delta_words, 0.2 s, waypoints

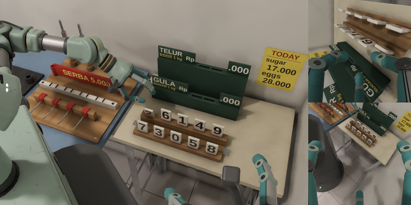R 85 422 176, -9 66 74, 98 21 -7, 142, tips 0 -82 147, 71 41 147, -71 41 147. L -56 685 675, 74 65 -19, -66 62 -43, 48, tips 0 32 147, 27 -16 147, -27 -16 147. Base. Camera 836, -4 74 67, 100 5 0

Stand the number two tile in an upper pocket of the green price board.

R right 0 L left 1 down 3 tipnear 9 ccw 7 tipleft 3 open 1t500501500i500500500m500500500 B500500500
